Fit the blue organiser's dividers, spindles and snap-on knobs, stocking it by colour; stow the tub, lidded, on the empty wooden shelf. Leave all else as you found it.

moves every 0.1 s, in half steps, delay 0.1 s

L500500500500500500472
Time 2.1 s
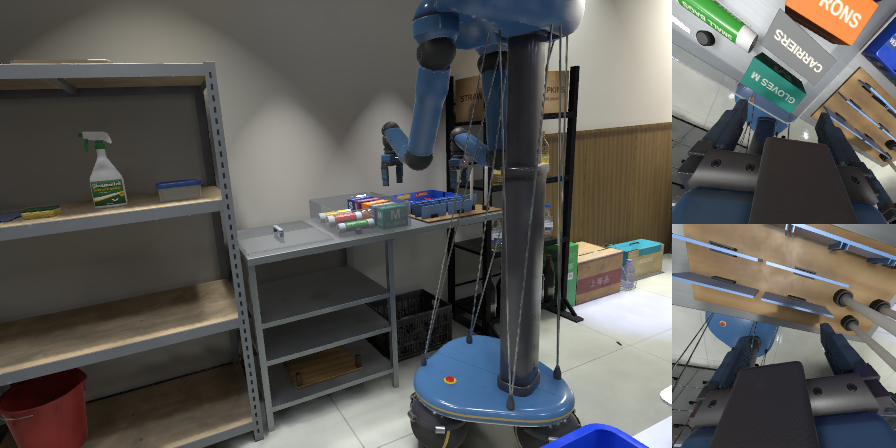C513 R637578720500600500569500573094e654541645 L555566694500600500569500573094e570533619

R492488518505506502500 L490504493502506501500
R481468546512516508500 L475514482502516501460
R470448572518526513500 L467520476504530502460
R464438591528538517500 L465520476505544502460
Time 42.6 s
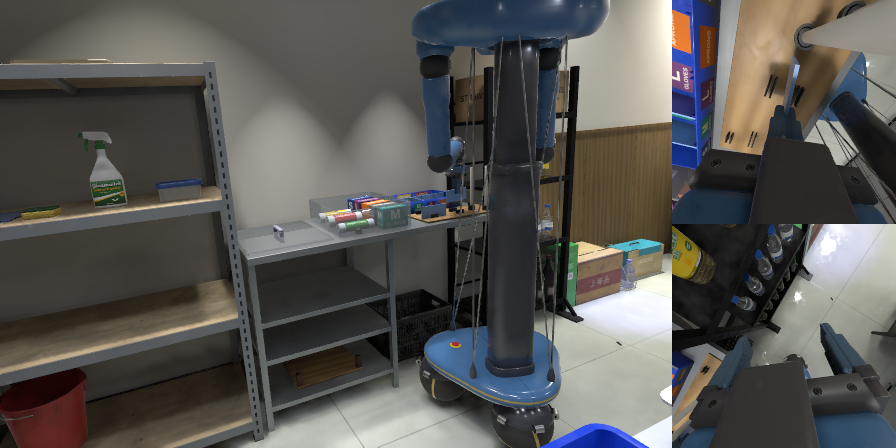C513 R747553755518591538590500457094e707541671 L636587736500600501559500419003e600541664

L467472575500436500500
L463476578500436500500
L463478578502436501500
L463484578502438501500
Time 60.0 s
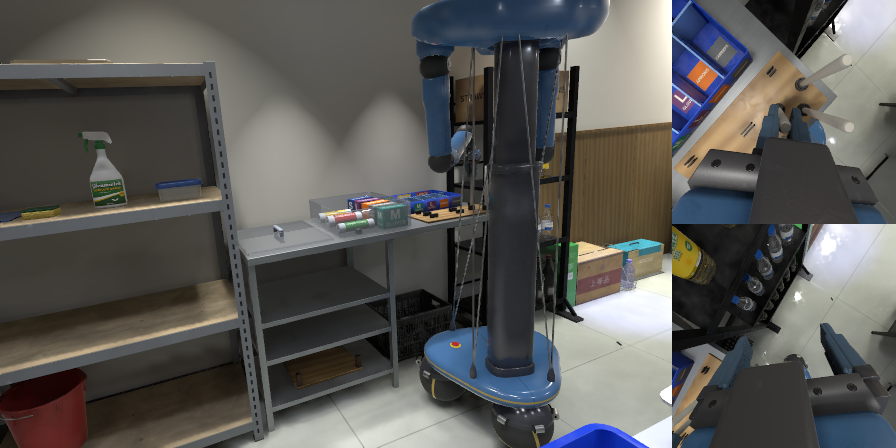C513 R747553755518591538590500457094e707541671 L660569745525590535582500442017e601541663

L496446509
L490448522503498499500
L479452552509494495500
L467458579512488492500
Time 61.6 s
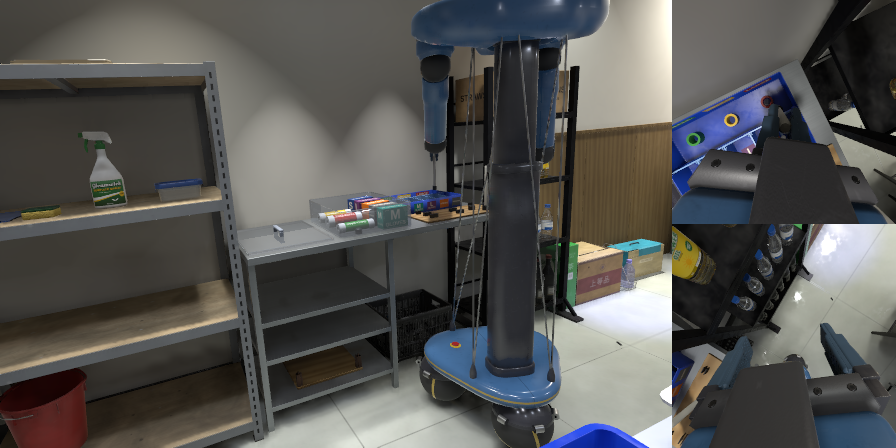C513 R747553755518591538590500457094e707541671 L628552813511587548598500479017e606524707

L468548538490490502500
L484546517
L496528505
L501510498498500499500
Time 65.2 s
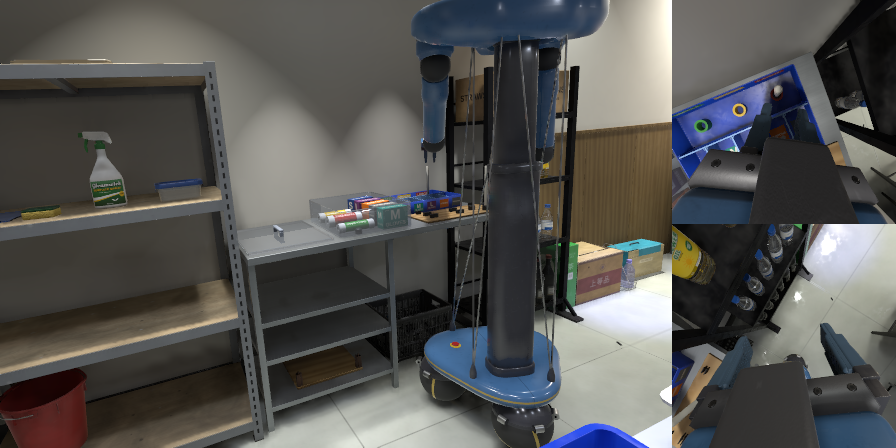C513 R747553755518591538590500457094e707541671 L624552808507590543599500484034e605523709

L573490405494524504500
L575500400492530503500
L574506397492534503503
L575508400491536505500
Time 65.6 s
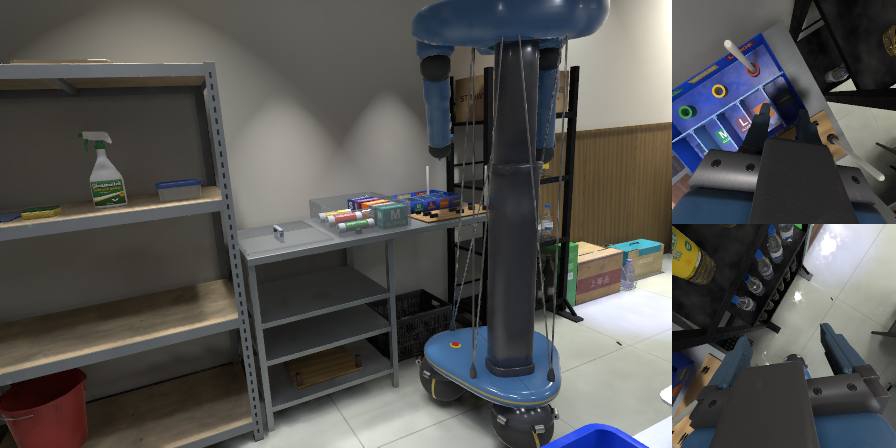C513 R747553755518591538590500457094e707541671 L640550788513592538594501466040e609529698

L575512400491536505500
L579514402490534502500
L582514405490532502500
L586512411494526504500
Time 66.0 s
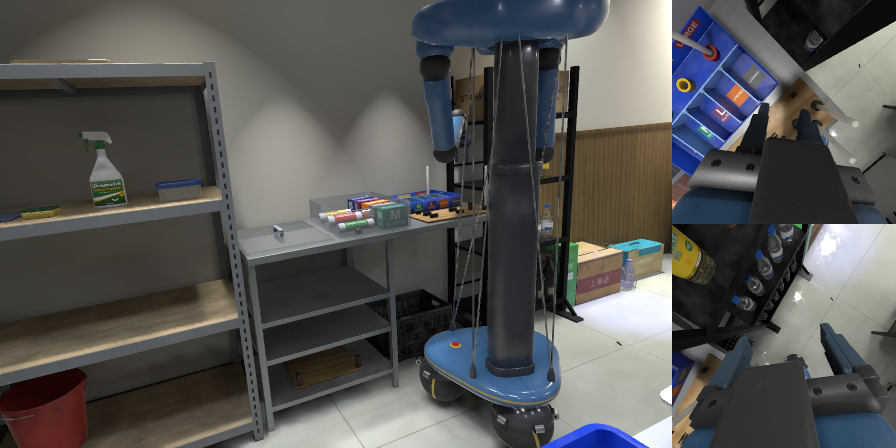C513 R747553755518591538590500457094e707541671 L657553766519594528582501443040e612534688

L589514419497518503500
L580512439
L564508460498502499500
L537504481
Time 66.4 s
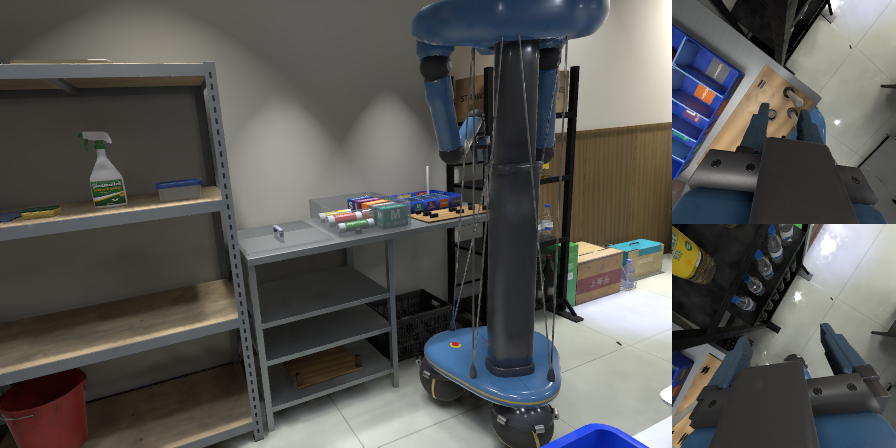C513 R747553755518591538590500457094e707541671 L675556751520595524575501434040e617535682

L511500494
hold
hold
hold
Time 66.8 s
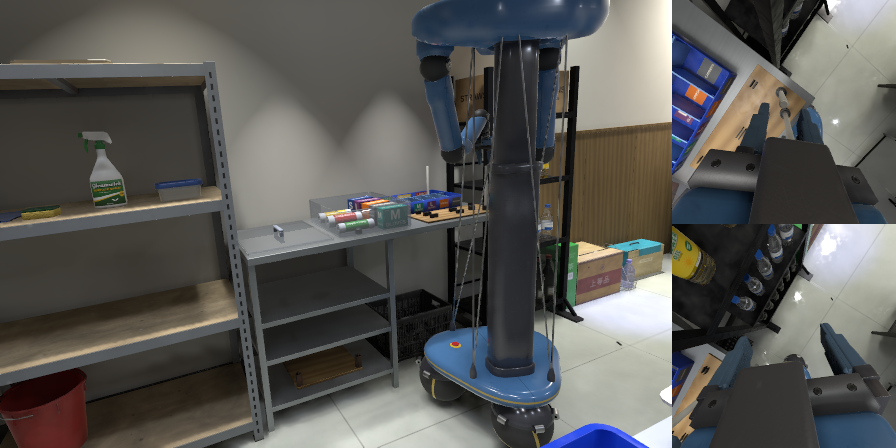C513 R747553755518591538590500457094e707541671 L678556750520595524575500434040e619535681

hold
L504522506
L508544512
L508550512
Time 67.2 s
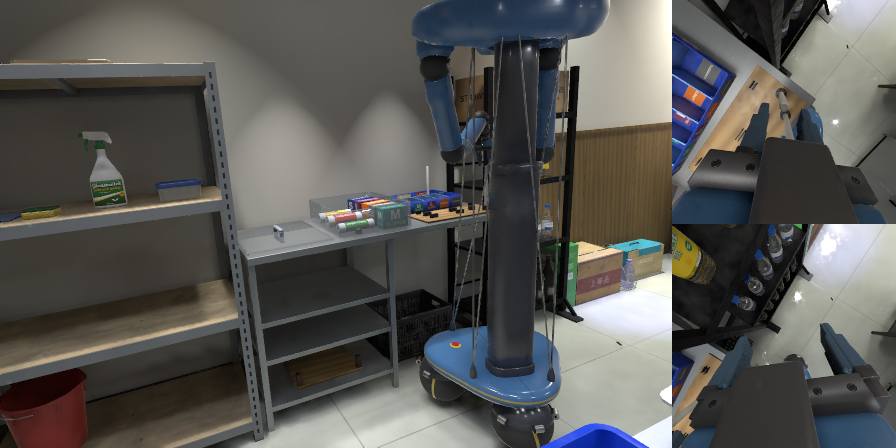C513 R747553755518591538590500457094e707541671 L679561751520595523575500434040e618535681

L508546512
L507536510
L505524504
L504510502
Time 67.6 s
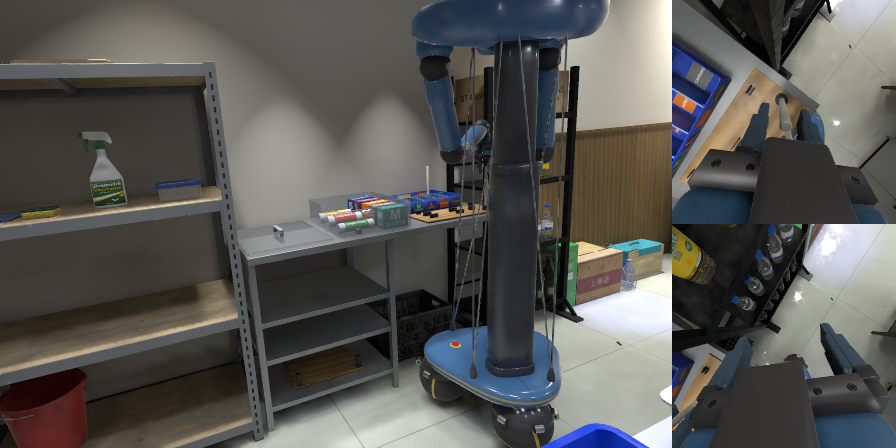C513 R747553755518591538590500457094e707541671 L680568753520595523575500434040e618535681

hold
hold
L498500499500500500460
hold
L500500500
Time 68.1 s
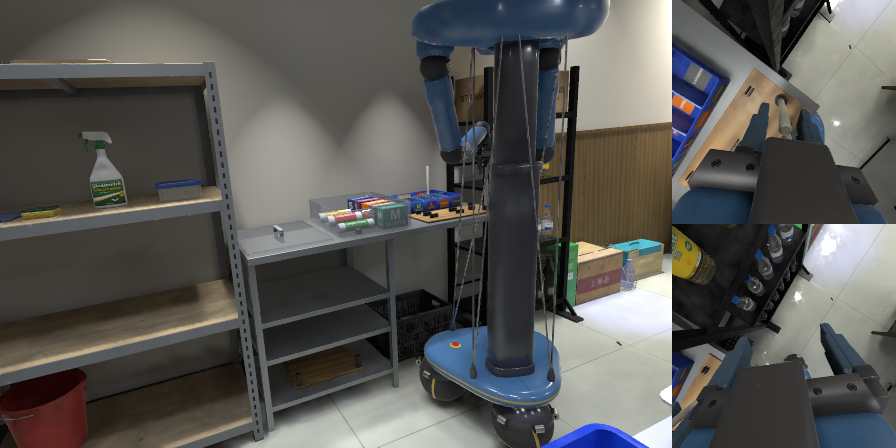C513 R747553755518591538590500457094e707541671 L680569753520595523575500434040e618535681

hold
hold
hold
hold
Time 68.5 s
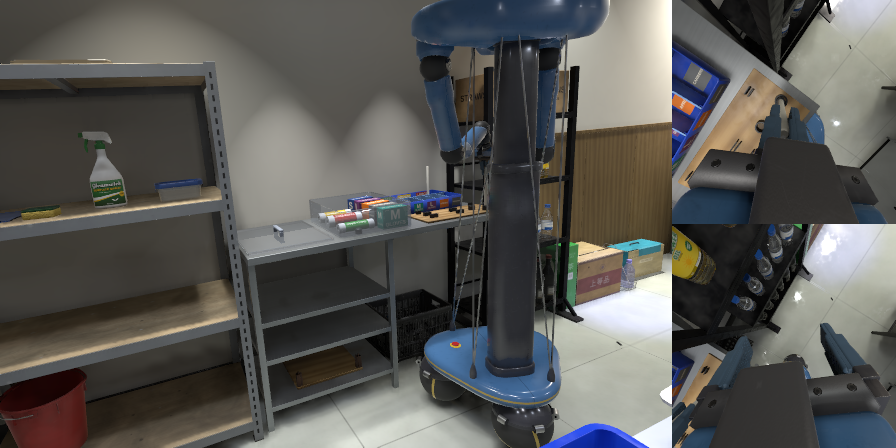C513 R747553755518591538590500457094e707541671 L680569753520595524575500434013e618535681

hold
L500476500
L497454501
L490444507501498498500
L477446516503496497500
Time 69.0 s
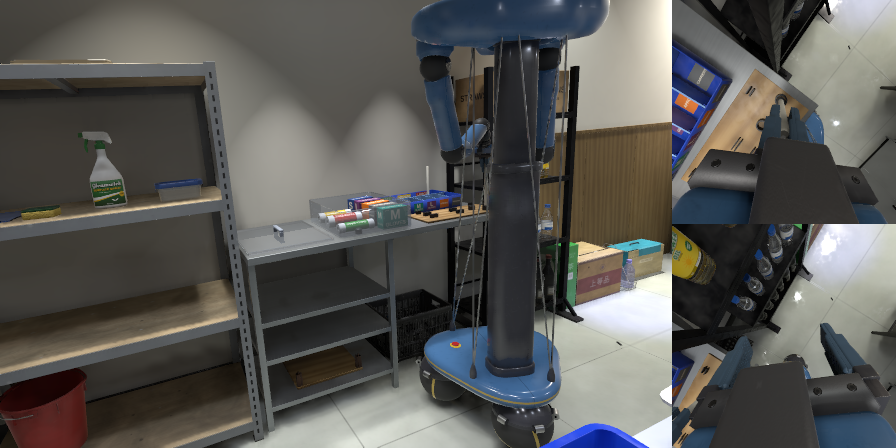C513 R747553755518591538590500457094e707541671 L680564753520595524575500434013e619534682

L450452533507490494500
L425460550512482492500
L411470561516478489500
L406476568518476488500
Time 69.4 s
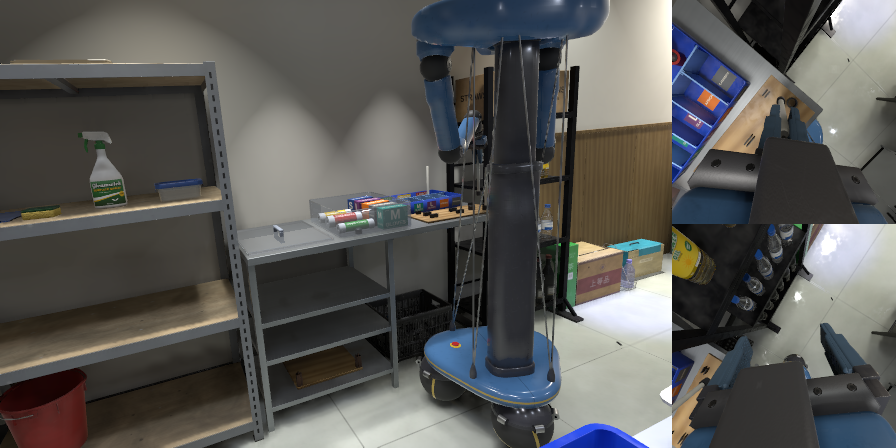C513 R748553755518591538590500457094e707541671 L670554760522593530580500441013e615535683

L404482567519476491500
L403486564518476493500
L403490564513476495500
L403494564507476499500
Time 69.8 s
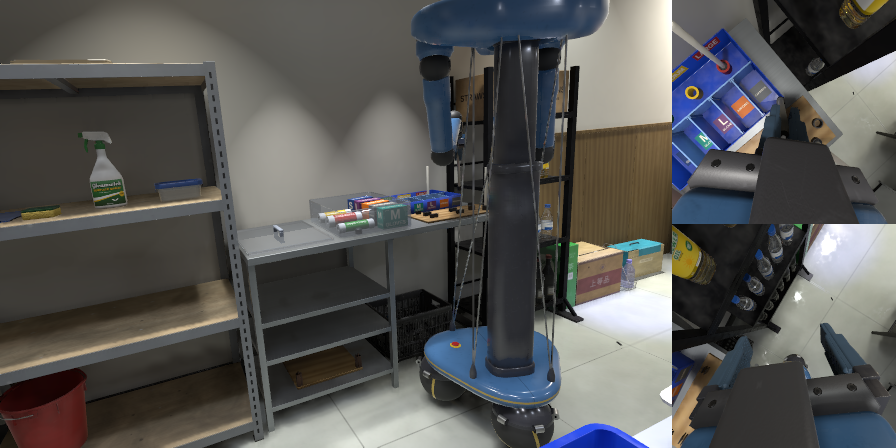C513 R747553755518591538590500457094e707541671 L649550775522586546590501456013e607537682

L402496563502476501500
L401500561495476502500
L401504559488476503500
L400506556485476504500
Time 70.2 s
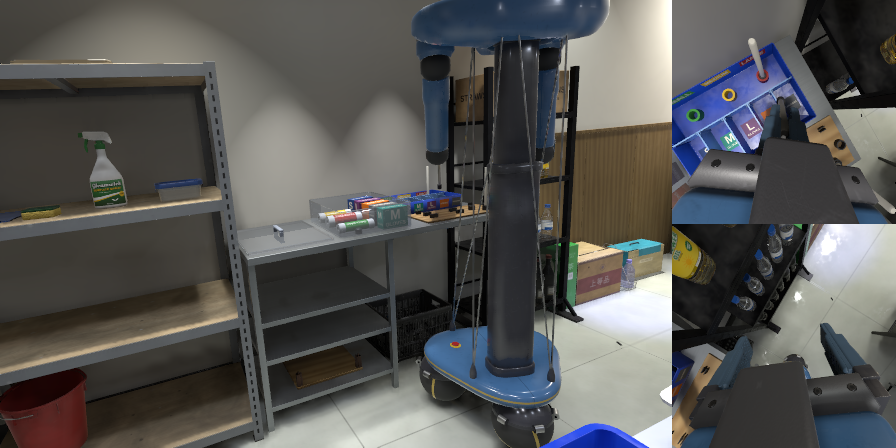C513 R747553755518591538590500457094e707541671 L624549790512586550597500475013e602533692

L401510555481474503500
L404516554479474502500
L410526550479478502500
L421536544482482501500
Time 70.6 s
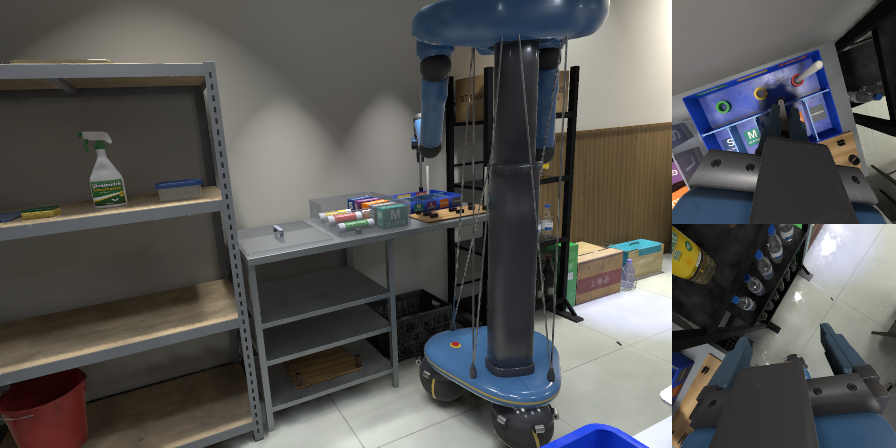C513 R747553755518591538590500457094e707541671 L605552801504592540600500492013e598528703

L449544530490488502500
L476544514497494501500
L495528502500498500500
hold
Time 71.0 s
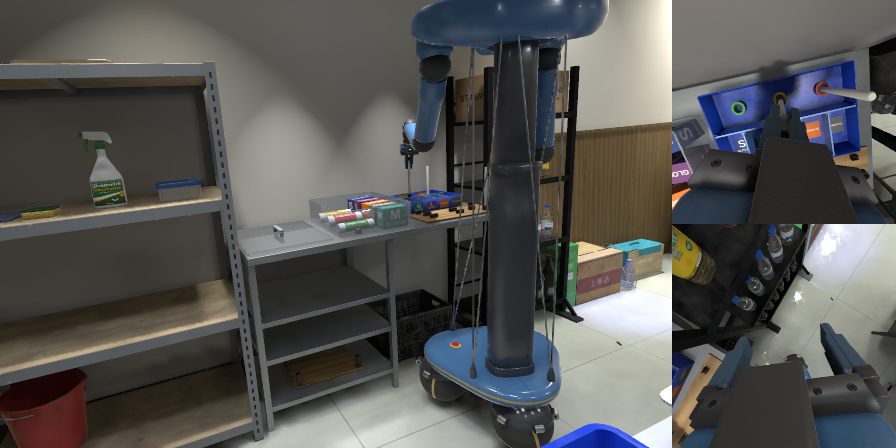C513 R747553755518591538590500457094e707541671 L592561808500595531600500501013e594522711

hold
hold
L500500500
L499504502
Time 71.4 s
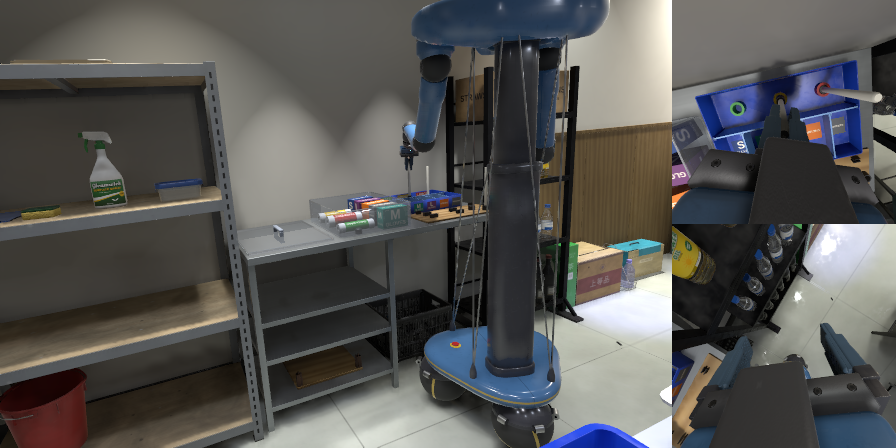C513 R747553755518591538590500457094e707541671 L593562807499595531600500502013e594522711

L501508503
L502510501
L501510498
L500510500
